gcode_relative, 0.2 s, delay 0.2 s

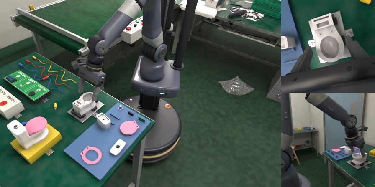R 426 -248 885, 38 -18 -91, -42 -91 0, 74. Base. Camera 1012 57 1513, -71 -8 -69, -17 98 6

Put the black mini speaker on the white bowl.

G91 G1 X1.6 Y43.9 Z-7.6 A0.2 B0.3 C0.0 S41.6
